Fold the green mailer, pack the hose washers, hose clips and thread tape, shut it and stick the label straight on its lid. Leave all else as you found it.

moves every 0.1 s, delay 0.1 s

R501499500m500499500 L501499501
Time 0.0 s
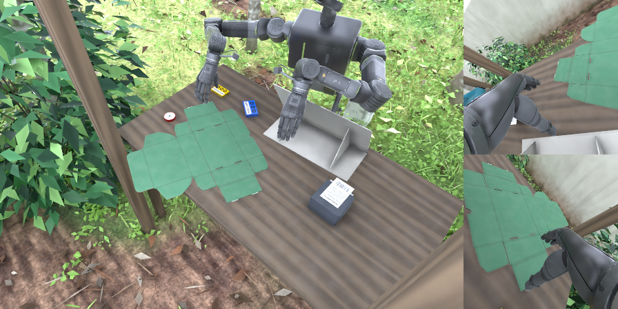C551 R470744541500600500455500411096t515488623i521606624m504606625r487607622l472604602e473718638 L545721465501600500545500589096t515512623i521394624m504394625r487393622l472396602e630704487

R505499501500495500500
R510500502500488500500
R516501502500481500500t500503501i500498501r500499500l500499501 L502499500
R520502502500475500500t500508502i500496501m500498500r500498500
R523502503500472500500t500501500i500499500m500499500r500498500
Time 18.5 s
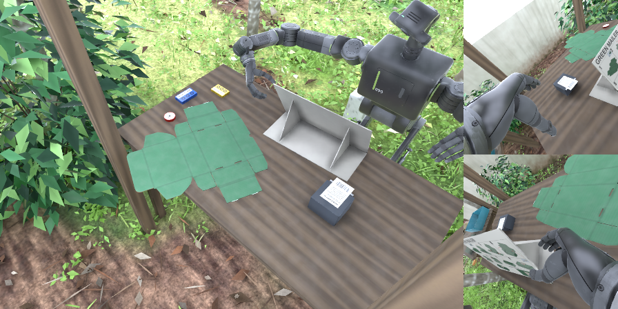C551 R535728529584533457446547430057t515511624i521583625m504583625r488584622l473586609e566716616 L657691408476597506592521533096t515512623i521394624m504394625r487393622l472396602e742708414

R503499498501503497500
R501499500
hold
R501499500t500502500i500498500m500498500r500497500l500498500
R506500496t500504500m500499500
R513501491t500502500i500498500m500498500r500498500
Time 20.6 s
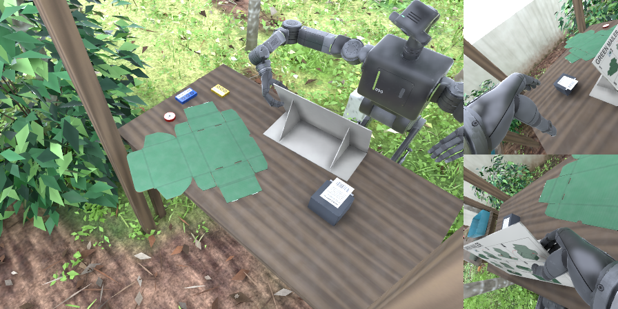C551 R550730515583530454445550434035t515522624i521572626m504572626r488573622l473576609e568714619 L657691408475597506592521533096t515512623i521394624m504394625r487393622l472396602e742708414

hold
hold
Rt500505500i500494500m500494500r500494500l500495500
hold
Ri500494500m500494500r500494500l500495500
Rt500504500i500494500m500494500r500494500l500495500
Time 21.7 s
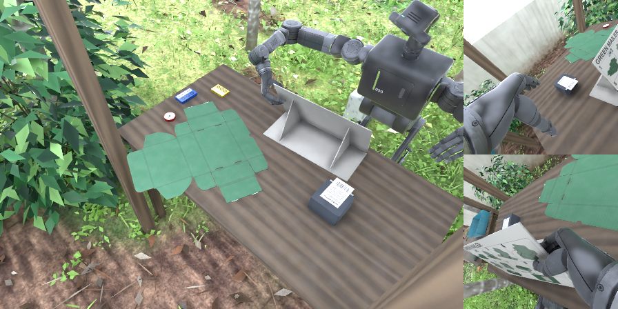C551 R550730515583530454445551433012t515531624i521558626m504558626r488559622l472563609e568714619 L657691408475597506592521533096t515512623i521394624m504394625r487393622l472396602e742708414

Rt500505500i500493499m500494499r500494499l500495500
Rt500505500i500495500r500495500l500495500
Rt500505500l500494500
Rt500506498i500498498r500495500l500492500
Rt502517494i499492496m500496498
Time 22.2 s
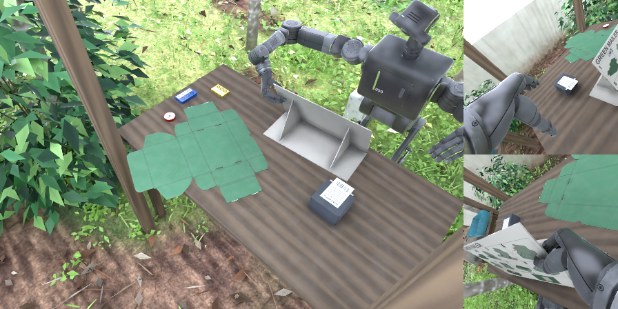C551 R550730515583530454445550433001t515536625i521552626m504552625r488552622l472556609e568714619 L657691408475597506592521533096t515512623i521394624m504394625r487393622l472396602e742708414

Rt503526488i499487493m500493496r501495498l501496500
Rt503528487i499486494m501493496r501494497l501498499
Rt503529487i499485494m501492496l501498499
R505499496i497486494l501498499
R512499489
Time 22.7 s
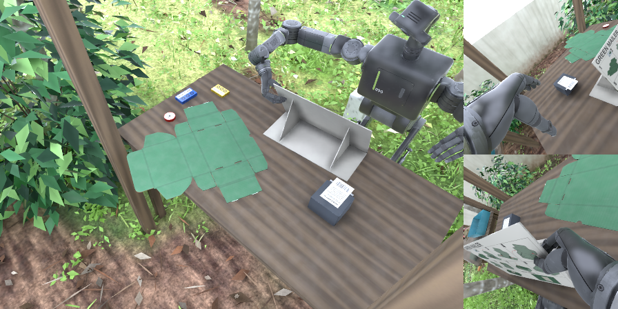C551 R550730515583530454445550433000t515537624i518550625m504550625r487550622l472550609e568714619 L657691408475597506592521533096t515512623i521394624m504394625r487393622l472396602e742708414

R521500481
R527500475e495505493
R531499471
R532499471m501494497l500499500
R532499470
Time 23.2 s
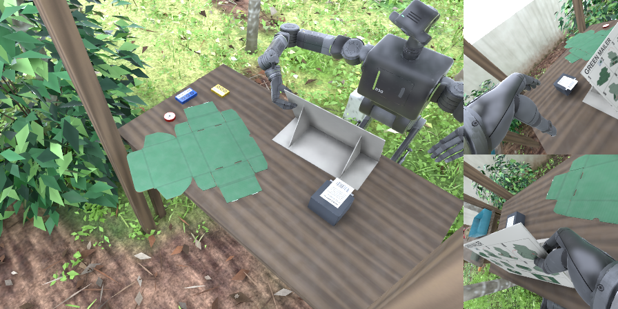C551 R562730504584530454445550433000t515537624i517549625m504550625r487550622l472549609e565716616 L657691408476597506592521533096t515512623i521394624m504394625r487393622l472396602e742708414

R532499470
R532499470
R531499471
R531499471
R532499471
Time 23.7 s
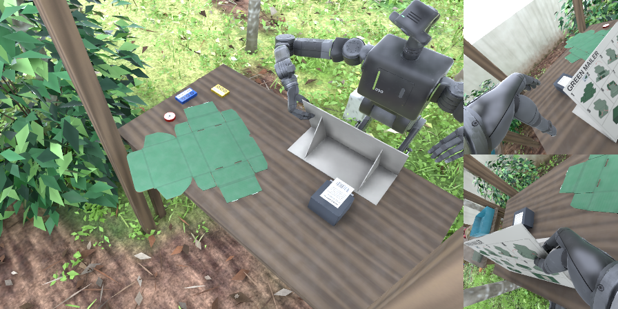C551 R577730489584530454445550433000t515537624i517550625m505550625r487550622l471549609e560724605 L657691408476597506592521533096t515512623i521394624m504394625r487393622l472396602e742708414

R532499471i502485493l499499500
R531499471
R531499472
R531499471i500486493e492506463
R531498472
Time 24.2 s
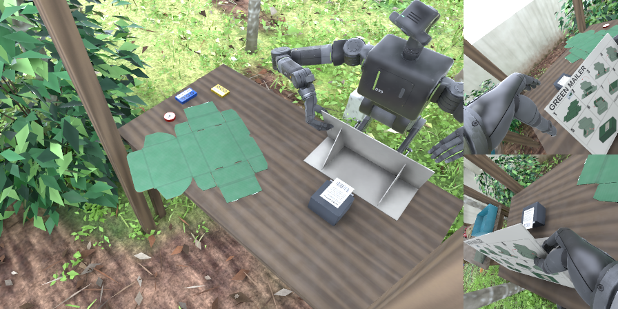C551 R593730473584530454445550433000t515537624i520550625m505550625r487550622l471549610e555730588 L657691408476597506592521533096t515512623i521394624m504394625r487393622l472396602e742708414

R531498472i499487494l500499499
R530499472i497488495l501499499
R531499472
R531498472
R530499472
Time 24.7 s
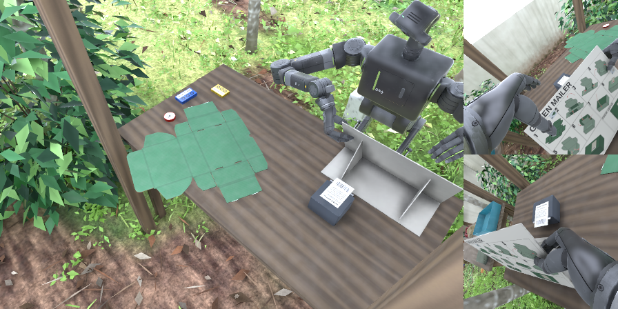C551 R609730458584530454445550433000t515538624i522550625m505550625r487550622l471549609e553733566 L657691408475597506592521533096t515512623i521394624m504394625r487393622l472396602e742708414

R530499472i498486493r502494497
R531499472
R530498473e512499459
R530498472i496487494r501495497l502500500e513497460
R530498473e515498461
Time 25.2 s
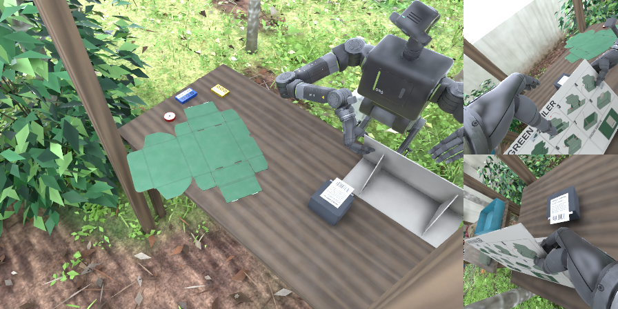C551 R625730442584530454445550433000t516538624i523550625m505550625r488549622l471549609e558735544 L657691407475597506592521533096t515512623i521394624m504394625r487393622l472396602e742708414

R531499473e518499462
R530498473i502484493e520498463
R530499472e522498464
R528500475e521498468
R523498479i497487494r500496498
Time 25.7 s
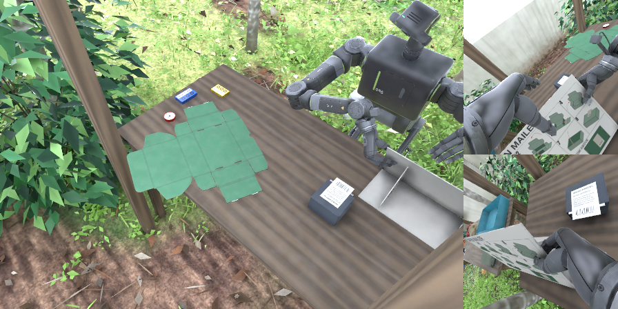C551 R640730427584530454445550433000t516538624i523550625m505550625r488549621l473549609e567734524 L657691407475597506592521533096t515512623i521394624m504394625r487393622l472396602e742708414

R516498486
hold
R501499500t503528487i502484493
hold
hold
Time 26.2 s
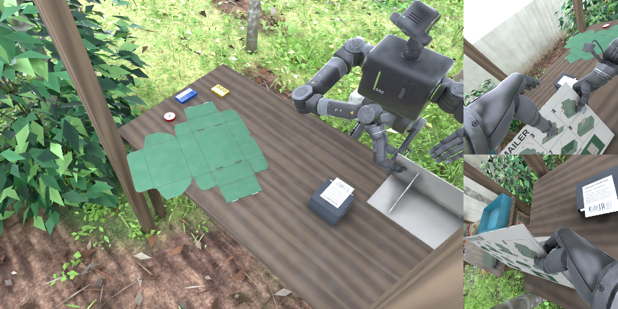C551 R646730421583530454445550433000t515538624i518550625m505550625r487550621l473549609e572733517 L657691408475597506592521533096t515512623i521394624m504394625r487393622l472396602e742708414

hold
hold
R500498502
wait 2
Rt501522491i501488494m500495497r501497498
Rt500508497i501496498m500498499r500499500
Rt500499500i499500500m500501500r500501500l500501500
Rt500499500i498501500m500501500r500501500l500502500
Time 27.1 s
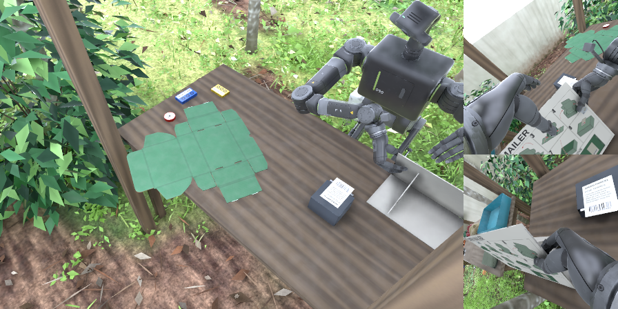C551 R646730422583530454445550433000t515537624i521551625m505551625r487550621l473549609e572733517 L657691407475597506592521533096t515512623i521394624m504394625r487393622l472396602e742708414

Rt500499500i499502500m500502500r500502500l500503500
Rt500498500i499502500m500502500r500503500l500503500
Rt500495500i499507500m500507500r500507500l500506500
Rt500490500i500514501m500511500r500515501l499515500
Ri502513500m499511500r500512500l499515500
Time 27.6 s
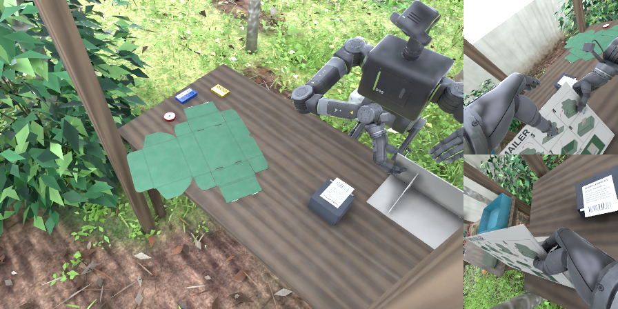C551 R645730422583530454445550434009t515532625i518557625m505557625r487556622l473555609e572733517 L657691408475597506592521533096t515512623i521394624m504394625r487393622l472396602e742708414

Rt500496500i501508500m499508500r500508500
Ri502503499r500503499l500506500
Ri501501500
Ri501500500m500501500
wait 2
R491499509
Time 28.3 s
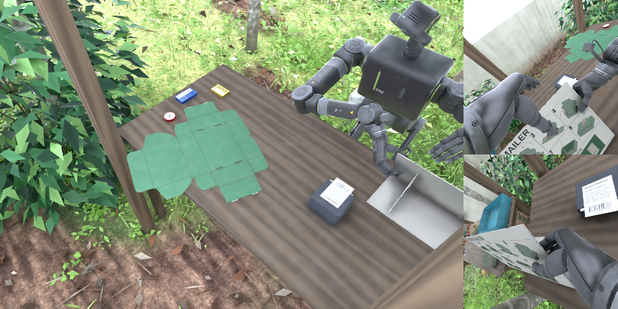C551 R645730422583530454445551434026t515526625i521567625m504567625r487567621l473570609e572733517 L657691407475597506592521533096t515512623i521394624m504394625r487393622l472396602e742708414

R482499516
R473499523
R471498525e480500529
R472498524e481499529
R478499519e486499523
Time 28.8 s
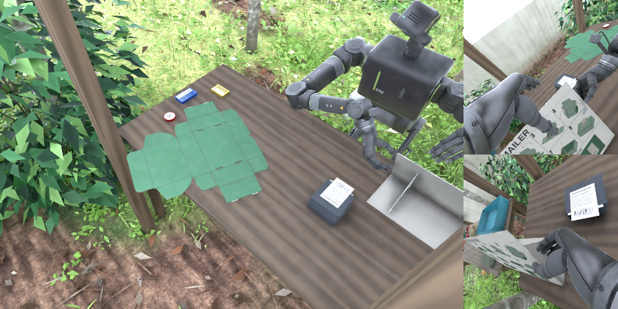C551 R636730429583530454445551434026t515526625i521567625m504567625r487567621l473570609e566734526 L657691408475597506592521533096t515512623i521394624m504394625r487393622l472396602e742708414

R488500511
hold
hold
hold
R500499502
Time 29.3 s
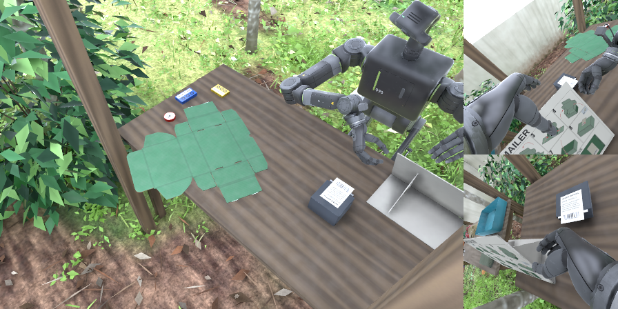C551 R630730434583530454445551434026t515526625i521567625m504567625r487567621l473570609e562734533 L657691407475597506592521533096t515512623i521394624m504394625r487393622l472396602e742708414

B501494495
B504483486
B507471476
B509460467
B510450459
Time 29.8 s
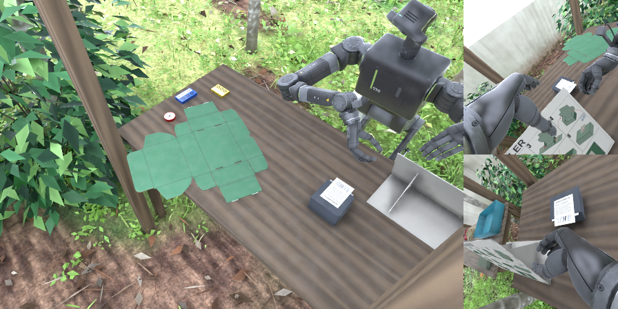C551 R625730438582531452443550435026t515526625i521567625m504567625r487567621l473570609e556734541 L652691410475597507592522531096t515512623i521394624m504394625r487393622l472396602e732708415

B512442453
B512437449
B513434446
B512435446
B512436447
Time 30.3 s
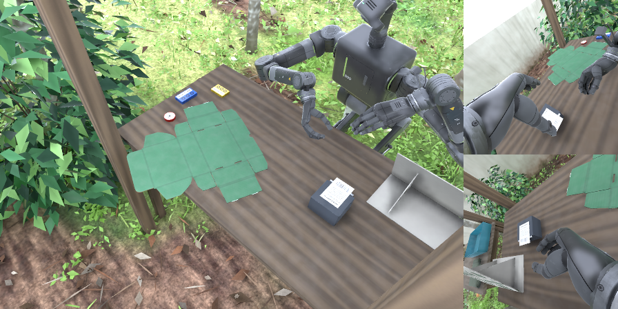C551 R580730469572530438433551446026t515526625i521567625m504567625r487567621l473570609e534734580 L601691438477597511597521514096t515512623i521394624m504394625r487393622l472396602e686708426

B512440451
B511448457
B509456464
R502499499 B507466472
B505478482
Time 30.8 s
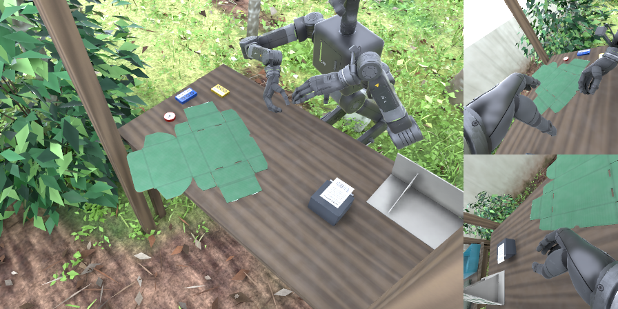C551 R545730506561530426424551458026t515526625i521567625m504567625r487567621l473570609e519734622 L561691471480597515598521497096t515512623i521394624m504394625r487393622l472396602e643708444

hold
hold
hold
hold
hold
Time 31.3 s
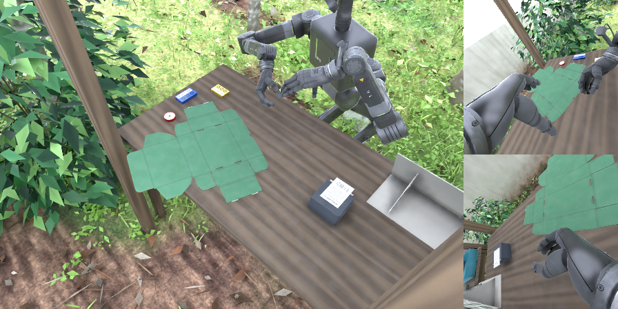C551 R540730512558530425423550461026t515526625i521567625m504567625r487567621l473570609e516734630 L555691476480597516598521494096t515512623i521394624m504394625r487393622l472396602e635708449

hold
hold
hold
hold
R487502504503499503500t500497500i500503500m500503500r500504500l500503500 L491508495500498499500
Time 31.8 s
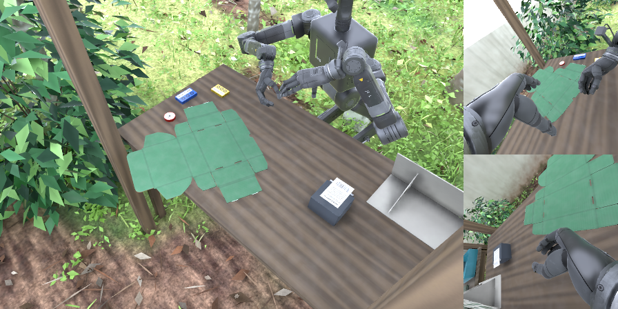C551 R540730512558530424423551461026t515526625i521567625m504567625r487567621l473570609e516734630 L554691477480597515598521494096t515512623i521394624m504394625r487393622l472396602e635708449

R472505509507498507500r500503500l500502500 L481519488500496497500
R459509512511496511500t500493500i500507500m500507500r500507500l500507500 L472529482500494495500
R454510512513495512500t500498500i500502500m500502500r500502500l500502500 L468533478500493495500
R451511513513495513500t500494500i500506500m500506500r500506500l500506500 L465535475500493495500
R451511513513496514500t500498500i500502500m500502500r500502500l500501500 L465536475499493495500
